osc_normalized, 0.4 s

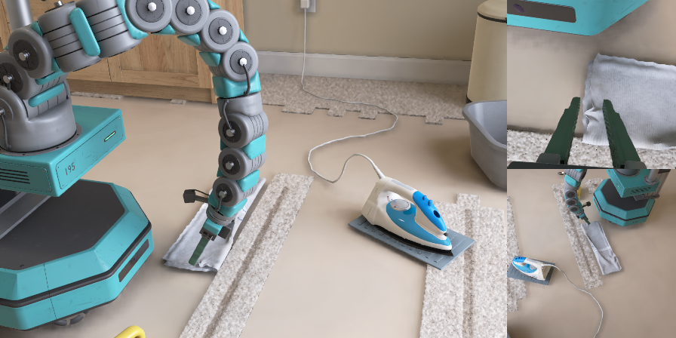R 339 104 41, -48 -2 -88, -4 100 0, 33. Camera 864 -912 885, -30 83 -48, 95 31 -5

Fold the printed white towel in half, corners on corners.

[0.031, 0.008, -0.020, -0.006, -0.008, -0.001, 0.18]
